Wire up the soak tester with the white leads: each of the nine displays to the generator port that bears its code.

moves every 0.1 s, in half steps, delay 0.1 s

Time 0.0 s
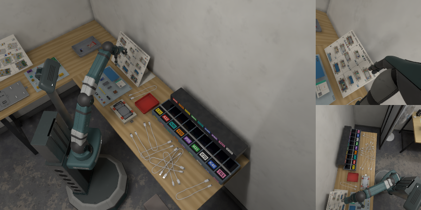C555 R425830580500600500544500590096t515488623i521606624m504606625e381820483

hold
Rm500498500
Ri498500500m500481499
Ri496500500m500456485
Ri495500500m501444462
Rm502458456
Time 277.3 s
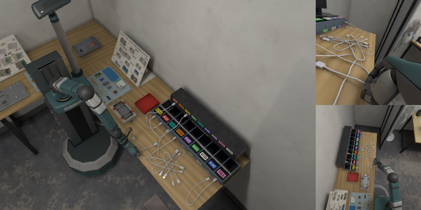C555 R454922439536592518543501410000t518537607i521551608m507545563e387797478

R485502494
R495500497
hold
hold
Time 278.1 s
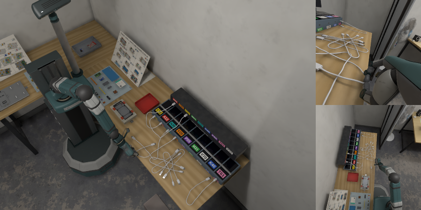C555 R450923438537591517541501409000t520537607i524549608m507545563e386796477

R492518499500502500500
R492516499
R494510499
R497504500
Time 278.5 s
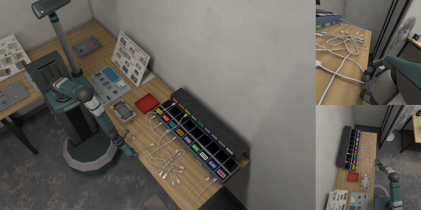C555 R448926438537591517541501409000t520537607i524549608m507545563e386798476

hold
hold
hold
Rt499504497i496499497m500499502
Rt498495499i495510500m499498507
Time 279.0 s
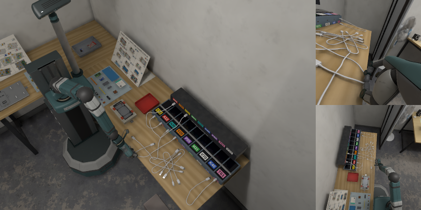C555 R448926438537591517540501409000t520537607i524549608m507545563e386799475

Rt498490500i495518500m499500508
Rt499487502i497519501m500499509
Ri497512500
Rt499496500i498504500
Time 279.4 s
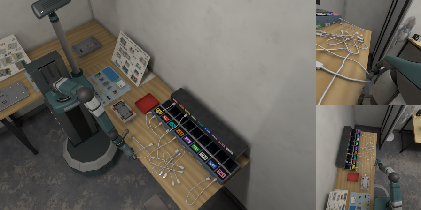C555 R448926438537591517540501409014t517527607i518568608m506544572e386799475

Rm500500501
hold
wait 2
R500496500
R500490500
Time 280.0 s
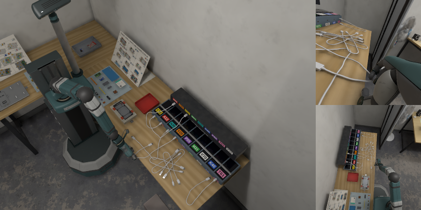C555 R448926438537591517540501409016t517525607i517569608m506543574e386799475

R503480503
R511470507500500497500
R527468517502500493500
R543472527503502487500
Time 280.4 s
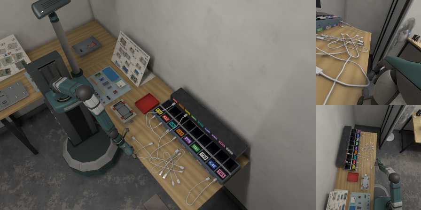C555 R450922439538591517540500409016t517525607i517569608m506543574e386796477

R561484540506504479500
R573498549510506474500
R576506554511506473500
R570506554511506473500
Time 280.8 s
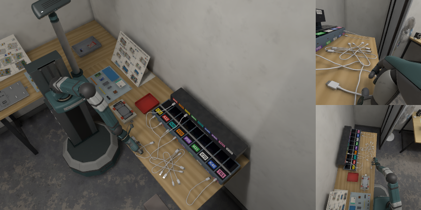C555 R463919447551583520538499407016t517525607i517569608m506543574e389797481

R551502543511504478500
R534502529507502486500
R517500514
R507500505500500497500
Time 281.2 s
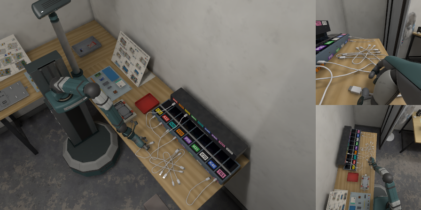C555 R473919455562575524535501406016t517525607i517569608m506543574e395802486

hold
R498500501
hold
hold
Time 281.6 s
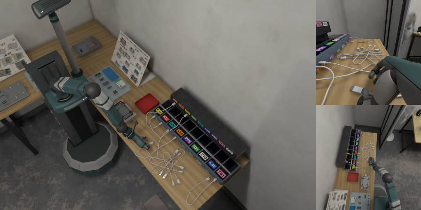C555 R473919455562574524535500406016t517525607i517569608m506543574e395803486

R505502503t500501500i500499500
R511506507500498500500t501503499i501497499m500500499
R519512513500496500500t500501500i500499500m499500500
R521518516t500503499i500497499m500500499
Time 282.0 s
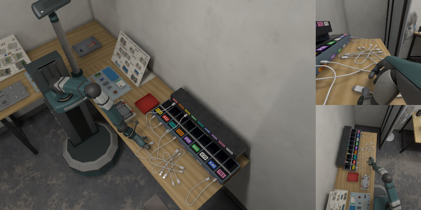C555 R475920456562574524536500407014t517526606i517568607m506543574e395803486

R517522514500496500500t500499500i499500500m500500501
R510524510t500502499i500497499m500500499
R505520503t500499500i500500501m500500501
R501518502
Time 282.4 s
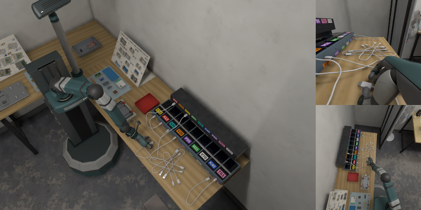C555 R478925459562575526538500408012t517527606i517566607m506543574e398808487

R500512500
R500508500
R500504500
hold
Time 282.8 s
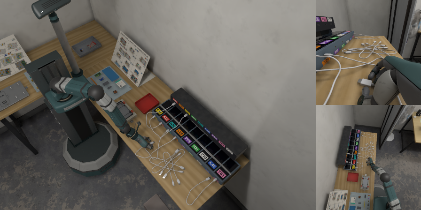C555 R478927459562574526538500408013t517527606i517567608m506543574e398810487

Ri500501500
hold
Rt501504501i501495500
Ri500495500
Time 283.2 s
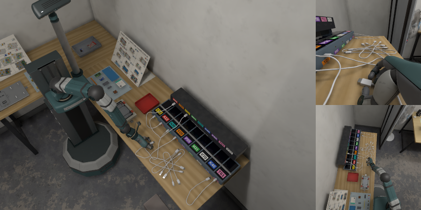C555 R478927459562574526538500408013t517527606i518567608m506543574e399810487

Rt500504500i500495500
Rt500503500i500495500
Ri501495500
Rt500502500i501495500
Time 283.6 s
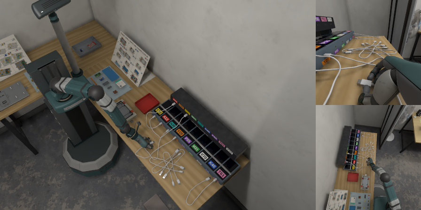C555 R478927459562574526538500408005t518531607i518560608m506543574e399810487

Rt500500499i500498499
Rt500504498i501495497m500500498
Rt500508496i501492495m500500497
Rt501509496i502491495m500500497
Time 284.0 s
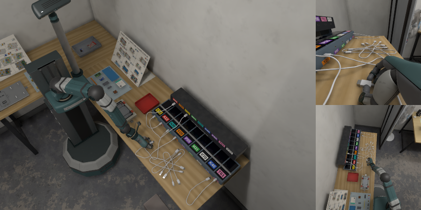C555 R478927459562574526538500408004t518532606i519559608m506543573e399810487

Ri501492496m500500497
R500498500t500507497i501492497m500500497
R500494500t500504498i501495498m500500497
R500486500t500503498i501495498m500500497
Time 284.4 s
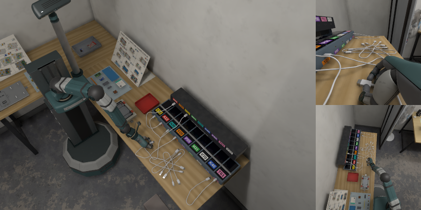C555 R478927459562574526538500408004t518532607i518559608m506543569e398810487

R500480500m500500497
R500480500m500500497
R500484500m500500497
hold
